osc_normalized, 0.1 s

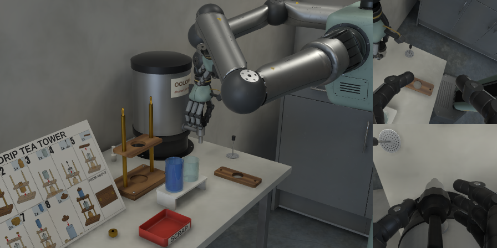R 584 47 912, 1 0 -100, 10 99 0, 49, tips 0 -34 145, 23 32 147, 0 33 147, -23 32 146. L 405 184 1153, -1 -76 -65, -95 -19 24, 54, tips 0 37 145, 23 -99 132, 0 -35 147, -23 -99 132. Base. Camera -279 1543 1594, 49 -79 -37, -85 -53 1

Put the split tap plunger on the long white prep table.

[0.002, -0.002, -0.002, -0.003, 0.000, -0.304, 0.23, 0.000, 0.000, 0.000, 0.000, 0.000, 0.000, 0.000, 0.000, 0.000, 0.000, 0.000, 0.000, 0.000, 0.000, 0.000, 0.000, 0.000, 0.000, 0.14, 0.000, 0.000, 0.000, 0.000, 0.000, 0.000, 0.000, 0.000, 0.000, 0.000, 0.000, 0.000, 0.000, 0.000, 0.000]
